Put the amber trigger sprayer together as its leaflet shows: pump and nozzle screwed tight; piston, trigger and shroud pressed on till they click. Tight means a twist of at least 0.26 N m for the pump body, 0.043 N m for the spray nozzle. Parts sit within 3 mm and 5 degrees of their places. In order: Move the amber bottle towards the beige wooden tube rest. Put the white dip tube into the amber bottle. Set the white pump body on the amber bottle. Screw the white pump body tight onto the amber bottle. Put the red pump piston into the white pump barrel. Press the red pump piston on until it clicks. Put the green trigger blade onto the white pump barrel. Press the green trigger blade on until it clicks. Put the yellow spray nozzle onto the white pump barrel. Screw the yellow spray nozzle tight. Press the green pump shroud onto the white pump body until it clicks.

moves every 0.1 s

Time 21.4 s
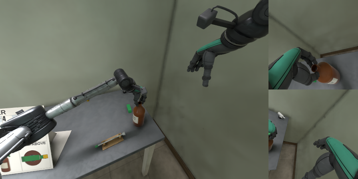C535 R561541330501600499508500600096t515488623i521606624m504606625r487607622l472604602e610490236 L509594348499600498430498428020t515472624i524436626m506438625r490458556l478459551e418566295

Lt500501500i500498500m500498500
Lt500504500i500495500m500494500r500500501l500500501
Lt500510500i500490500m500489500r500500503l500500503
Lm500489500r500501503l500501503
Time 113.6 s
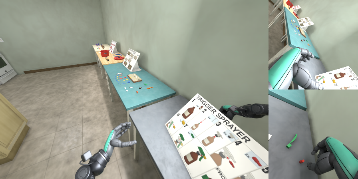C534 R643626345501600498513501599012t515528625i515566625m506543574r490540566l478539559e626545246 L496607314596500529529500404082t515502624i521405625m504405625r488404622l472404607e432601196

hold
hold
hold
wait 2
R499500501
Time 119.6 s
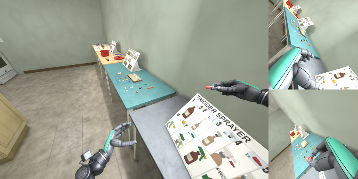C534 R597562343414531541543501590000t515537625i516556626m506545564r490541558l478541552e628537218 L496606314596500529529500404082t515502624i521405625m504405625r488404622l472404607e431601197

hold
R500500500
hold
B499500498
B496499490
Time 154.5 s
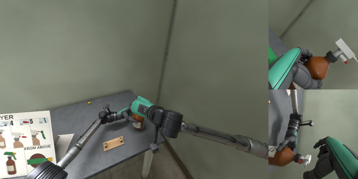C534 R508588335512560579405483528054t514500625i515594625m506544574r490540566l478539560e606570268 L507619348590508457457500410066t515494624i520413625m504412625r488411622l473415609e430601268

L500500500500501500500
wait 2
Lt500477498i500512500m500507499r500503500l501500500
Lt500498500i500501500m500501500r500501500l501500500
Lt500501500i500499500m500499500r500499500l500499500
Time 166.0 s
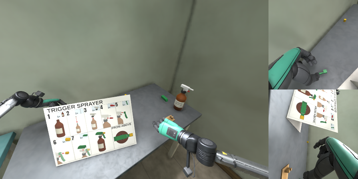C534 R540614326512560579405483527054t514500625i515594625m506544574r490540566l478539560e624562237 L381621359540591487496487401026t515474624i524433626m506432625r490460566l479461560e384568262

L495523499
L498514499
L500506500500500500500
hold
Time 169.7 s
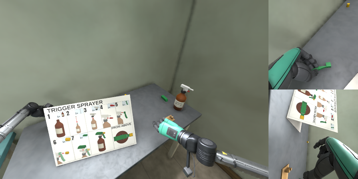C534 R539614327512560579405483527054t514500625i515594625m506544574r490540566l478539560e624562238 L379641359537592485495486401002t515462624i524446626m505444625r490460560l479460554e391574268

L500498500t501483494r500499497l500499498
L500489500
L502478500
L508463502499501500500m500509496r500499499l500499499
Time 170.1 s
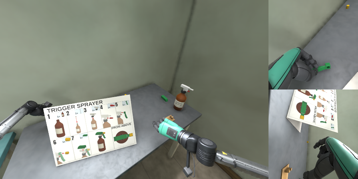C534 R540614327512560579405483527054t514500625i515594625m506544574r490540566l478539560e624562238 L380637358537592485495486401000t516460624i523448625m505444625r490459557l478459552e390573266

L516452503499501501500
L528446504498501501500e484481489
L538446503498501501500t500487495m500509495r499499499
L544449500498501501500
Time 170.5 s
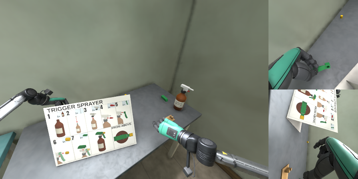C534 R540614327512560579405483527054t514500625i515594625m506544574r490540566l478539560e624562238 L390616360535592482494483402000t516460624i523448625m506444625r490458556l478458551e384566262

L547451498
L548456495501500499500
L548461494
L543469493501499498500t498487495r500499500
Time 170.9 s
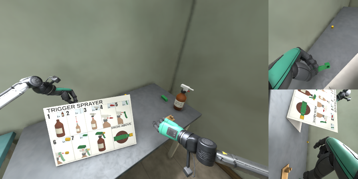C534 R540614327512560579405483527054t514500625i515594625m506544574r490540566l478539560e624562238 L409598358534592483494484401000t516460624i523448625m506445625r489457556l478458551e380561259

L535476494501499497500
L525484496
L518490497501500498500
L510495499
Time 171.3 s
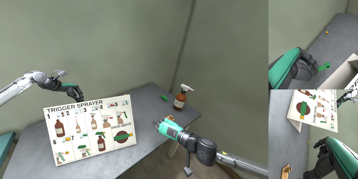C534 R539614327512560579405483527054t514500625i515594625m506544574r490540566l478539560e624562238 L421591356537592484495485401000t516460624i523448625m506444625r490457556l478458551e380560259

L503498499
hold
hold
hold
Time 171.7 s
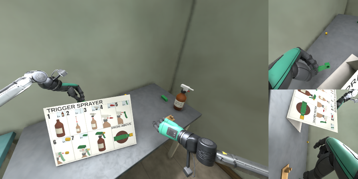C534 R539614327512560579405483527054t514500625i515594625m506544574r490540566l478539560e624562238 L422590356537592485495486401000t516460624i523448625m506444625r490457556l478458551e380560259

B502496501
Lt497487495i499506498 B505489502
B509480504
B512471506
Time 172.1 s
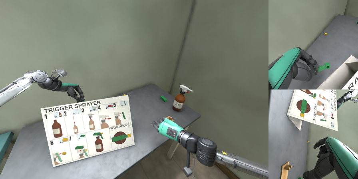C534 R540614327512560579405484527054t514500625i515594625m506544574r490540566l478539560e624562237 L422590356538591485495486401000t516460624i524449625m506444625r490457556l478458551e380560259

B516463508
B520456509
B523450510
B525444511
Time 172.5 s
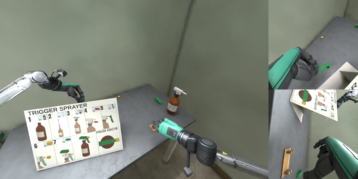C534 R540614327512560579405483527054t514500625i515594625m506544574r490540566l478539560e621562236 L422590356538591485495486401000t516460624i524449625m506444625r490457556l478458551e378560258

B527440512
B529436513
B530434514
B531432514
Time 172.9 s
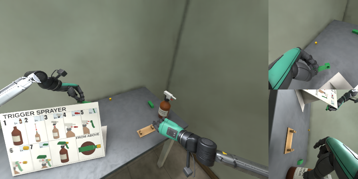C534 R539614327512560579405483527054t514500625i515594625m506544574r490540566l478539560e620562236 L422590356537592485495486401000t516460624i524449625m506444625r490457556l478458551e376560258

Lt496487495i499504498m500510495 B531432514
B530433514
B529436513
B527439512
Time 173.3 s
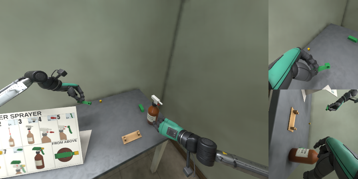C534 R539614327512560579405483527054t514500625i515594625m506544574r490540566l478539560e620562236 L422590356537592485495486401000t516460624i524449625m507444625r490457556l478458551e376560258

B525444512
B523449511
B521455509
B517462507
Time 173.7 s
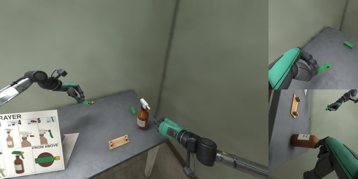C534 R539614326512561579405483527054t514500625i515594625m506544574r490540566l478539560e621562236 L422590356537592485495486401000t516460624i524449625m507444625r490457556l478458551e377560258

B513470506
B510478505
B506486503
hold
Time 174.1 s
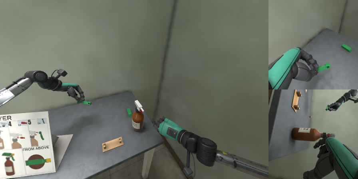C534 R539614326512561579405483527054t514500625i515594625m506544574r490540566l478539560e623562237 L422590356537592485495486401000t516460624i524449625m507444625r490457556l478458551e379560258

hold
hold
hold
hold
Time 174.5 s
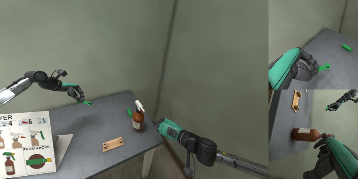C534 R540614327512560579405483527054t514500625i515594625m506544574r490540566l478539560e624562238 L422590356537591485495486401000t516460624i524449625m507444625r490457556l478458551e380560259

hold
hold
hold
hold
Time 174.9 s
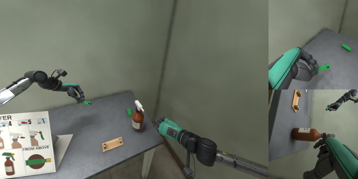C534 R539614327512560579405483527054t514500625i515594625m506544574r490540566l478539560e624562238 L422590356537592485495486401000t516460624i524449625m507444625r490457556l478458551e380560259

Ri500501500m500500502
Rt501496500i502504500m499501515r500499506l501500502
Rt501492500i504508500m498519539r499503529l502497517
Rt500490499i505507500m498543546r497531552l498515542 Lt496487495i499503499m498511494
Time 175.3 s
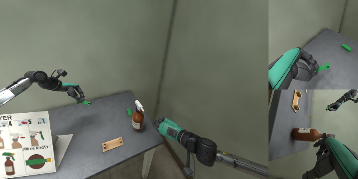C534 R539614327512560579405483527069t515493625i518601625m505553606r489539588l480536572e624562238 L422590356537592485495486401000t516460624i524449625m507444625r490457556l478458551e380560259

Rt500492498i504507499m499552531r498558546l493550543
Rt500496499m500538510r499555522l492562522
Rm500521500r500531503l494544501
Rm500511500r500515498l499521493
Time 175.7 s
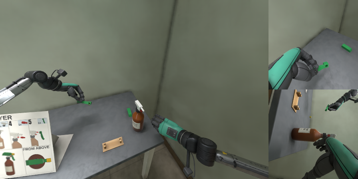C534 R540614327512560579405483527096t515488623i521604625m504602625r488599623l471599605e624562238 L422590356537591485495486401000t515460624i524449625m505445624r490457556l478458551e380560259

Rt500501500i500499500m499500500r500504499l501504498
R500499501498501503500t500504501i500496500m500497500r500500499l501500500
R500498502495502506500t500506502i500499500m500501500
R501498504491504511500t500511502i500499500m501500500
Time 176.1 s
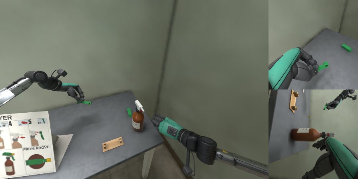C534 R539614327510565576407479530092t515493624i521597627m504603625r488601622l472601604e624562238 L422590356537591485495486401000t515460624i524449625m505445624r490457556l478458551e380560259

R501497506488505516500t500502501i500504499m500498500l500502499
R501497507485506520500t500503501m500498500l501500500
R500497508483506522500t500509501i500501500m500497500l500499500
R500498507482506523500t500517502i500494501m500496500
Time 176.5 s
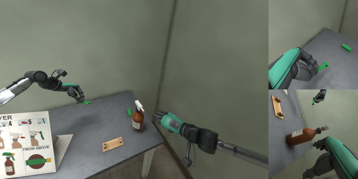C534 R539614329495580559419462544082t515502626i521599626m504600625r488601622l472600604e624560239 L422590356537592485495486401000t515460624i524449625m505445624r490457556l478458551e380560259

R499499507483506524500
R499501507483506524500t500488498i500504499m500502500
R499501507483505524500m500503500
R499502506483505524500 Lt495487495
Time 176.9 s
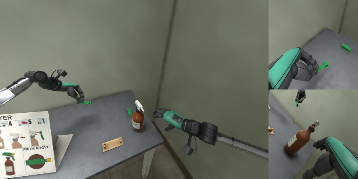C534 R538614331470587540438451561089t515496625i521600626m504600625r488601622l472600604e624559241 L422590356537592485495486401000t515460624i524449625m505445624r490457556l478458551e380560259

R499503506483505524500
R498504506483506524500
R498503507483506523500
R497504505483506523500
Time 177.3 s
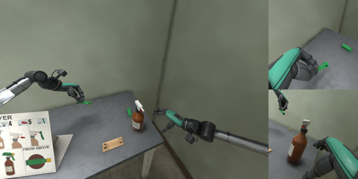C534 R536616333444580523461450578092t515494625i521601626m504600625r488601622l472600604e623556246 L422590356537592485495486401000t515460624i524449625m505445625r490457556l478458551e380560259

R497504506484506524500
R497506505484507524500
R497505505484507524500
R497505505483507524500
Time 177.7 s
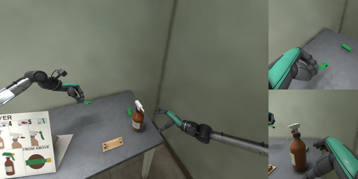C534 R534617335421560513485461591092t515494625i521601626m504600625r488601622l472600604e622557251 L422590356537592485495486401000t515460624i524449625m505445625r490457556l478458551e380560259

R496505505484507524500
R496505505485508524500
R495506505485509524500
R495505505486510523500
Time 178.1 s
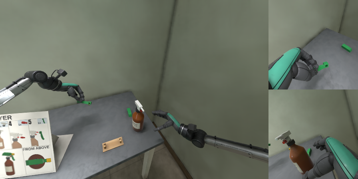C534 R531618337407533513507481598092t515494625i521601626m504600625r488601622l472600604e619562254 L422590356537592485495486401000t515460624i524449625m505445625r490457556l478458551e380560259

R494504505487510522500
R490504505489509520500
R484504506491507516500
R481503506494504510500
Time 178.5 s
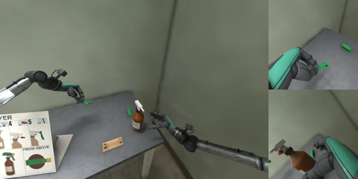C534 R526619340403511520520499598092t515494625i521601626m504600625r488601622l472600604e615569255 L422590356537592485495486401000t515460624i524449625m505445625r490457556l478458551e380560259

R482502505498502505500
R488500503
hold
hold
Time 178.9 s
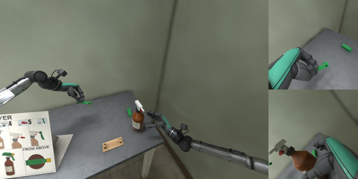C534 R522619341403508521521500598092t515494625i521601626m504600625r488601622l472600604e612573257 L422590356537591485495486401000t515460624i524449625m505445625r490457556l478458551e380560259

hold
R494500501
R487501503
R480502505
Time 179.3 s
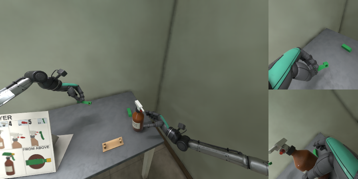C534 R519619342403508521521500598092t515494625i521601626m504600625r488601622l472600604e611574257 L422590356537592485495486401000t515460624i524449625m505445625r490457556l478458551e380560259

R476502505
R477502505
R480502504
R485501503
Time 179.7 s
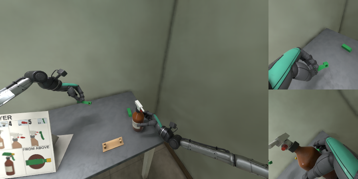C534 R510620343403508521521500598092t515494625i521601626m504600625r488601622l472600604e606579260 L422590356537591485495486401000t515460624i524449625m505445625r490457556l478458551e380560259

R489501502
hold
R498500501
hold
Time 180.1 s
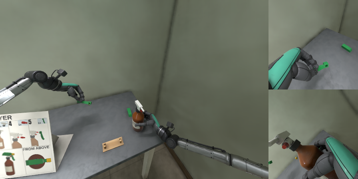C534 R508621344403509521521500598092t515494625i521601626m504600625r488601622l472600604e604580261 L422590356537591485495486401000t515460624i524449625m505445625r490457556l478458551e380560259

Rt500502500i500501500m500497500r500498500l501484505
Rt500504500i500499500m500495500r500495500l501482505
Rm500495500l501486503
Rt500503500m500495500r500495500l500492501
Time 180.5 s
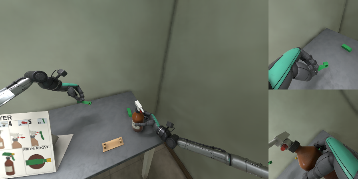C534 R508621344403509521522500598083t515498625i521596627m504595625r488597622l473582609e604580261 L422590356537591485495486401000t515460624i524449625m505445625r490457556l478458551e380560259

Rt500503500m500495500r500495500l500501500
Rt500503500m500495500r500495500l500502500
Rt500503500i501508498m500495500r500495500
Rt500503500m500495500r500495500
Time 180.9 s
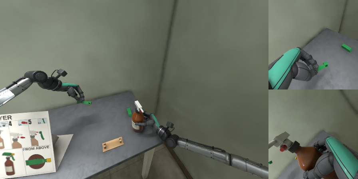C534 R508621344403509521521500598078t515501625i521600626m504589625r488590622l473583609e604580261 L422590356537591485495486401000t515460624i524449625m505445625r490457556l478458551e380560259

Rt500503500m500495500r500495500
Rt500500499m500495500r500495500
Rt500506501i499497501m500499500r500503500l500509499
Rt501523500i499489503m500496499
Rt502538496i499481503m500492498
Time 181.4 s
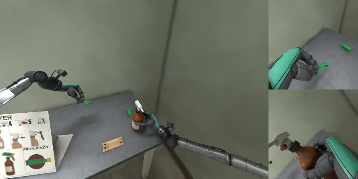C534 R508621344403509521522500598073t516505625i521599626m504588625r488590622l472591608e604580261 L422590356537591485495486401000t515460624i524449625m505445625r490457556l478458551e380560259

Rt501537494i500482502m500487498r500497500
Ri500486501m500480497r500492500l500497501
Rt500534493i500486501m500478497l500495502
Ri500487501m501479497r500492500
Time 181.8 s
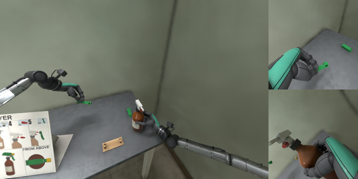C534 R508621344403509521522500598067t517509625i520591628m504589625r487590622l472589609e604580261 L422590356537591485495486401000t515460624i524449625m505445625r490457556l478458551e380560259

R500500499499500500500i500489501m501480497
Rt500536493l500501500
hold
R500500500500501500500 L502499499
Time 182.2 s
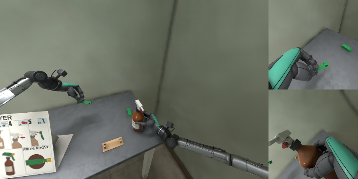C534 R508621344403509521522500598066t517508625i521591628m504589625r487589622l472588610e604580261 L422590356537591485495486401000t515460624i524449625m505445625r490457556l478458551e380560259

R500500500500504500500 L510499497501499496500
R499500499500508500500t499536493r501493500 L520498493501497492500
R499500497500512500500 L534497488502495486500
R499500496500515500500 L545495484502493482500
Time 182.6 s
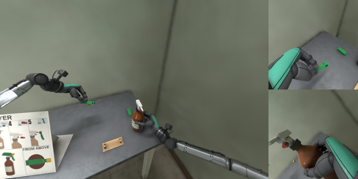C534 R507620344405509531531499595066t517508625i521590628m504589625r488589622l473588610e603584258 L430589353547587488497488401000t515460624i524449625m505445625r490457556l478458551e379560255

R499500497500516500500 L553494479502491477500
R499500498500514500500t498536493 L555494475501490474500
R499500498500511500500 L554496472501491472500
R499500499500508501500 L552497471500491471500
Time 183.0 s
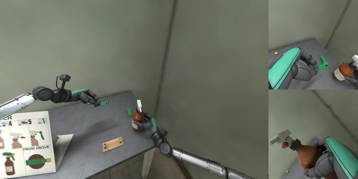C534 R507620344413509549549499587066t516508625i521590628m504589625r488589622l473588610e600589255 L453586344575566497506489401000t515460624i523449625m505445625r490457556l478458551e375556247

R499500499 L549500471499492470500
L547503471499493469500
R500500500499500500500 L545508472498494469500
L543511473498495470500
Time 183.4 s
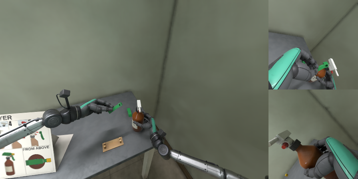C534 R507620344415508552552499585066t516508625i521590628m504589625r488589622l473588610e599590255 L473586332596529506511484402000t515460624i523449625m505445624r490457556l478458551e377565239

L542516476497496472500
L541519479497497473500
L538520484498499476500e507509518
L531521489498500481500e500498531
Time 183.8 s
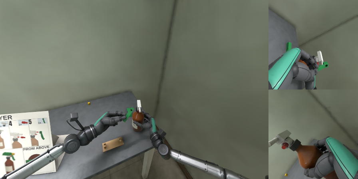C534 R507620344415509552552500585066t516508625i521590628m504589625r488589622l473588610e599589255 L490592324599491509507476403000t515460624i523449625m505445624r490457556l478458551e386581236

L525521491498501484500e506504528
L525523493497501484500e515517521
Rt498536493 L528522496498502484500e523522520
L525520503498502486500e523521519
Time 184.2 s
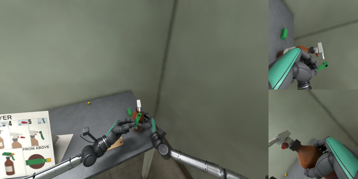C534 R507620344415509552552500585067t516508625i521590628m504589625r488589622l473588610e599589255 L501599321594468508499473404000t515460624i523449625m505445624r490457556l478458551e391586246

L515512510499501492500
L505506512499500497500
hold
hold
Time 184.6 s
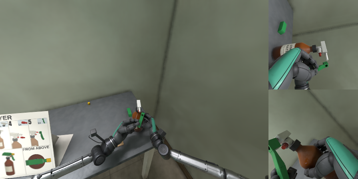C534 R507620344415509552552500585067t515508625i521590628m504589625r488589622l473588610e599589255 L505602324591460508496472404000t515460624i523449625m505445624r490457556l478458551e396590250

hold
hold
R501500500500499500500 L501500500501498500500
R500500500500497500500 L502500499502494500500
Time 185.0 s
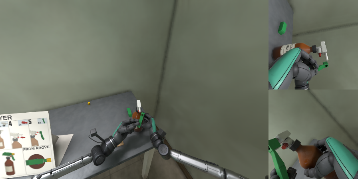C534 R507620344415509552552500586067t515508625i521590628m504589625r488589622l473588610e599589255 L505602324591461509497472404000t515460624i523449625m505445624r490457556l478458551e396590250

R501500501500496500500 L504500498504490499500
R501500501500495500500 L505499498505488498500
R501500501500494500500 L505500498505486498500
R501500501500494500500 L506500498505485498500
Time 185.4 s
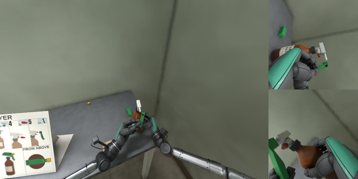C534 R507620344411509546546500589067t515508625i521590628m504589625r488589622l473588610e601588255 L506602324588458520512478403000t515460624i523449625m505445624r490457556l478458551e403598242

R500500501500494500500 L506500497505484498500
R500500501500493500500 L506500498506483499500
R500500501500493500500 L506501498506483499500
R501500501499493500500 L507500498506484499500
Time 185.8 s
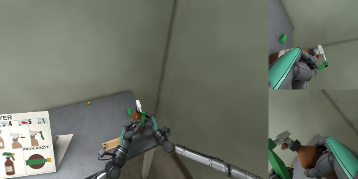C534 R507620344408509537537499593067t515508625i521590628m504589625r488589622l473588610e602586256 L508602323581454537534485407000t515460624i523449625m505445624r490457556l478458551e416606232

R501500501499494500500 L507500498505485498500
R500500501500494500500 L506500499506484498500
R500500501500493501500 L506500499506484499500
R500500501500493500500 L507500499506485500500
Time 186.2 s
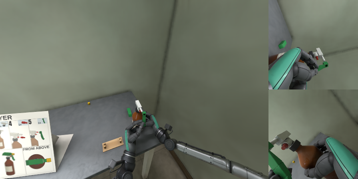C534 R507620344405509528529500596067t514508625i521590628m504589625r488589622l473588610e603584257 L510602323570449550554492416000t515460624i523449625m505445624r490457556l478458551e428610228

R501500502500494500500 L507499499505486499500
R500500501500495500500 L506499499505487499500
R500500501499496500500 L504500500504490500500
R500500501499497500500 L503500500503493500500
